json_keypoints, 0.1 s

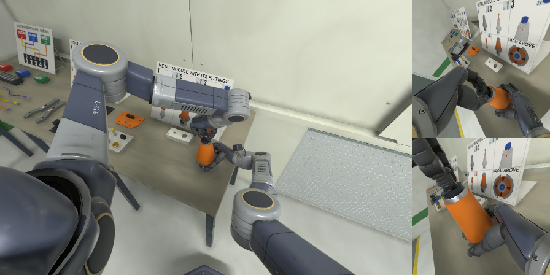R 521 207 64, -43 73 -53, 87 50 -1, 87, tips 16 -6 125, 22 100 124, 6 93 125, -12 91 122, -28 93 108. L 522 206 206, 0 0 -100, -32 -95 0, 12, tips 17 -33 123, 24 -60 125, 6 -60 124, -10 -42 56, -22 -42 51. Base. Head 23 48. Camera 106 31 700, 62 26 -74, 39 -92 0
{"right": {"points": [572.1, 119.2, 127.5, 474.4, 180.3, 64.5, 567.0, 233.6, 63.2], "thumb": [16.1, -5.7, 124.6], "index": [22.4, 99.5, 124.2], "middle": [5.6, 92.9, 125.4], "ring": [-12.5, 91.3, 121.7], "little": [-27.8, 92.8, 107.9]}, "left": {"points": [521.3, 205.8, 326.0, 516.8, 191.1, 205.9, 527.0, 221.4, 206.1], "thumb": [16.5, -33.1, 123.2], "index": [24.1, -60.1, 124.9], "middle": [6.2, -60.1, 124.4], "ring": [-10.0, -42.1, 56.2], "little": [-22.1, -41.6, 51.1]}, "base": [0.0, 0.0, 0.000], "head": [0.396, 0.838]}

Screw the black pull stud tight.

{"right": {"points": [570.9, 121.5, 125.6, 479.9, 186.4, 62.2, 559.5, 232.6, 62.1], "thumb": [14.5, 35.3, 125.5], "index": [19.9, 64.0, 124.3], "middle": [7.5, 86.0, 125.1], "little": [-27.7, 92.8, 108.2]}, "left": {"points": [523.3, 207.2, 321.4, 515.8, 200.0, 201.4, 530.1, 214.1, 201.4], "thumb": [18.4, -53.7, 115.3], "index": [22.0, -49.2, 121.3], "middle": [5.6, -49.5, 119.6], "ring": [-10.0, -42.6, 55.8], "little": [-21.7, -41.7, 51.0]}, "base": [0.2, -0.1, 0.000]}
